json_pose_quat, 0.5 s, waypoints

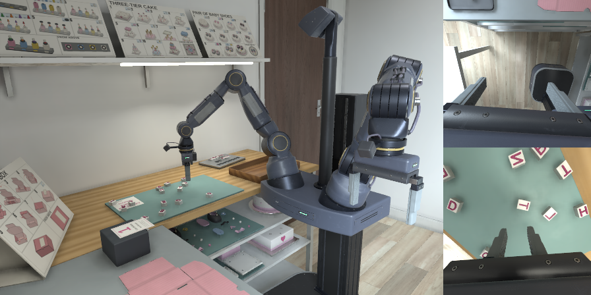R 393 -436 881, 0 -1 -100, -43 -90 1, 36. L 421 463 1052, 0 0 -100, 0 -100 0, 110. Base. Camera 1032 762 1339, -56 -80 -23, -81 58 -4
{"right": {"position": [0.393, -0.436, 0.881], "rotation": [0.003, 0.975, -0.222, 0.000], "gripper": 0.036}, "left": {"position": [0.421, 0.463, 1.052], "rotation": [0.001, 1.000, 0.000, 0.000], "gripper": 0.110}, "base": [0.000, 0.000, 0.000]}

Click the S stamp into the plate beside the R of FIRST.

{"right": {"position": [0.553, -0.318, 0.874], "rotation": [0.000, 0.936, -0.351, -0.001]}, "left": {"position": [0.422, 0.463, 1.051], "rotation": [0.001, 1.000, 0.000, -0.001]}}
